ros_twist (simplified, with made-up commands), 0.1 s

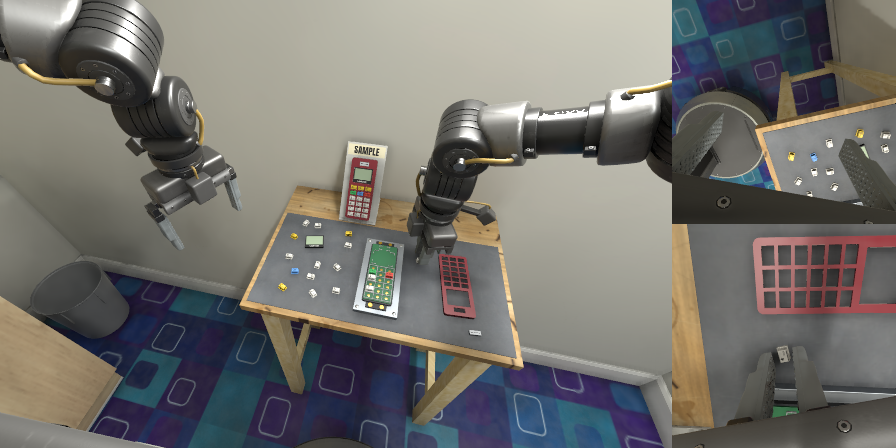R 542 -102 26, 0 0 -100, -97 -23 0, 18. L 452 295 152, 0 0 -100, 86 -50 0, 110. Base. Camera 129 13 541, 67 11 -73, 17 -99 0

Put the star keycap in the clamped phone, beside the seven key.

right_twist: {linear: {x: 0.001, y: 0.000, z: -0.026}, angular: {x: 0.00, y: 0.00, z: 0.00}}
right_gripper: {position: 0.018}
left_twist: {linear: {x: 0.000, y: 0.000, z: 0.000}, angular: {x: 0.00, y: 0.00, z: 0.00}}
left_gripper: {position: 0.110}
cmd_vel: {linear: {x: 0.000, y: 0.000}, angular: {z: 0.00}}
